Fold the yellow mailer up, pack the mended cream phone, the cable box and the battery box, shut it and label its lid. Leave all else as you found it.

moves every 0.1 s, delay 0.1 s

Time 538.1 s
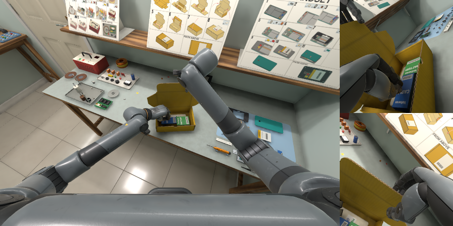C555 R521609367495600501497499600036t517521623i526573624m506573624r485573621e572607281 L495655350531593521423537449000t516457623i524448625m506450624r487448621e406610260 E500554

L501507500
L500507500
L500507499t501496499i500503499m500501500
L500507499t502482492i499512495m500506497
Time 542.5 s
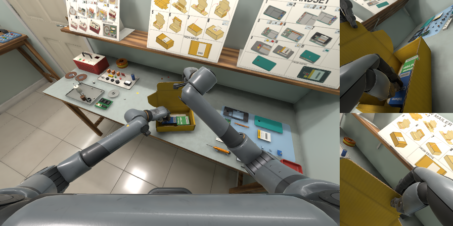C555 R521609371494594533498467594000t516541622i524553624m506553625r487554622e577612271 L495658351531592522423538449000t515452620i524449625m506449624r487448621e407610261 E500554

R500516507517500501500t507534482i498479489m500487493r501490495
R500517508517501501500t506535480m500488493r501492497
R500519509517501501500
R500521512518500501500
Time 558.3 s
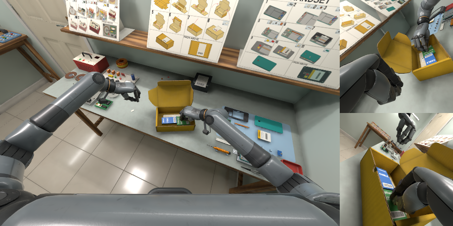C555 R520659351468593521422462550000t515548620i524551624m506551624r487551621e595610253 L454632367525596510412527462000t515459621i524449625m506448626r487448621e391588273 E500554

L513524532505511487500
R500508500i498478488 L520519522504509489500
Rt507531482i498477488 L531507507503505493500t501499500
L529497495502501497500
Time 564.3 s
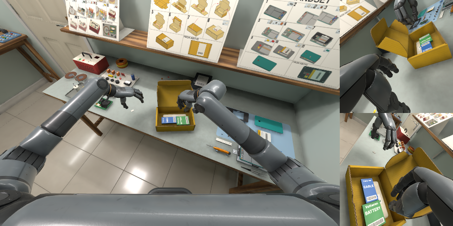C555 R518631352496600504434494575010t517534624i525560625m506560624r486561621e591608265 L448640367516598508412518456078t515501623i528406625m506406625r483406621e394594270 E500554

R493470513500517499500
R490471515500517499500
R486473518502517500500
R479476524504516501500
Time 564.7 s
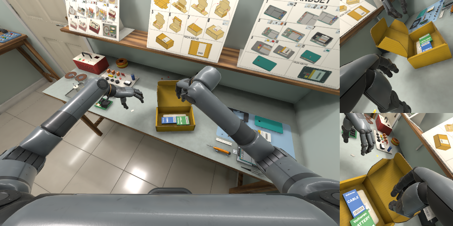C555 R514618358498600504456495590010t517534624i525560625m506560624r486561621e583607274 L448640367516598508412518456077t517500624i528406625m506406625r483406621e394594270 E500554

R473479530506516501500
R470480532507516501500
R472482533507515501500
R483490539503514500500
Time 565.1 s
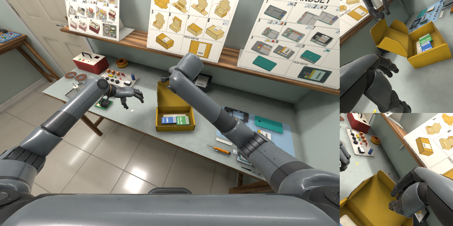C555 R504608371498599512480488597010t517534624i525560625m506560624r486561621e570603286 L448641367516598508412518456077t517500624i528406625m506406625r483406621e395594270 E500554

R495500544499513500500 L500500500
R500515533496508500500
R502524517495502500500
R502517506497500500500
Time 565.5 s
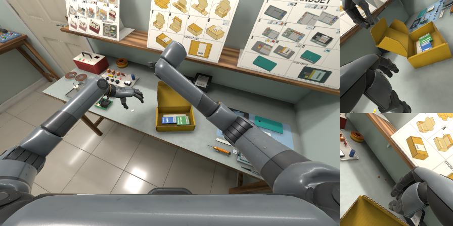C555 R499608387500599510498490599010t517534624i525560625m506560624r486561621e558595295 L448641367516598508412518456077t517500624i528406625m506406625r483406621e395594270 E500554

R501506501
R500501499
hold
R501500498t500498500i500502500m500502500r500502500
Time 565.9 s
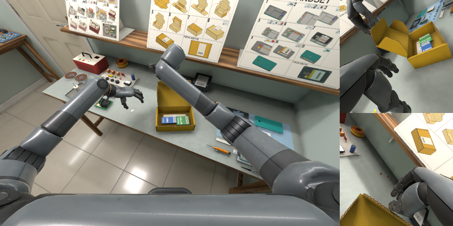C555 R499613388500600507498493600010t517534624i525560625m506560624r486561621e557595295 L448641367516598508412518456077t517500624i528406625m506406625r483406621e395594270 E500554

R501498490501500500500t500492500i501507500m500508500r499507500
R502495480t500486500i501513500m500513500r499511500
R502494474501500501500t500480499i501516500m500516500r499511500
R501494474t499481499m500511500r499511500
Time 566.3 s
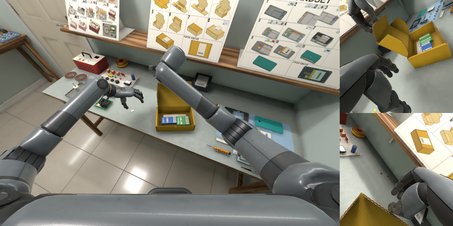C555 R500612384500600508498492600022t517528624i525566625m506567624r486567621e559598293 L448641367516598508412518456077t517500624i528406625m506406625r483406621e395594270 E500554

R500497474t499485499
R500500475t499490499
R500502475t500495499r500502500e507509491
R500502474t500498500
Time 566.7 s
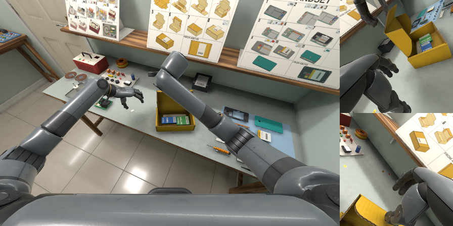C555 R500610372499600510498490600052t516510623i526578625m506578624r485577621e562603288 L448641367516598508412518456077t517500624i528406625m506406625r483406621e395594270 E500554

R501504475t501500500
R501508475t500502501
R500511476t500503501
R500512477t500503501 L502500501
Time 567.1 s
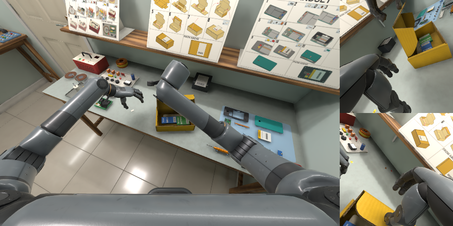C555 R500612361499600510498490600052t517510623i526578625m506578624r485578621e565607282 L448640367516598508412518456077t517500624i528406625m506406625r483406621e395594270 E500554

R501514478t500503501 L511503506
R501516478t501503501 L522506513
R501518479 L533508520500501501500
R501519480t500502500 L541510521
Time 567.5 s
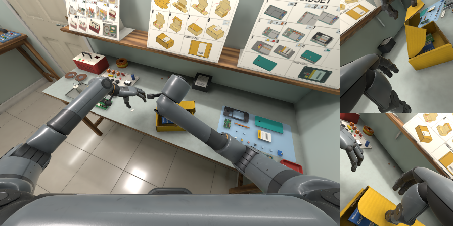C555 R501617351499600509498491600047t517514624i526578625m506578624r485578621e568612275 L453642370516598507412518456077t517500624i528406625m506406625r483406621e398595274 E500554

R501520482t500501500 L544514510
R500519485e509504488 L545518497
R500511491e506501494 L541518490
R500504497 L536516490
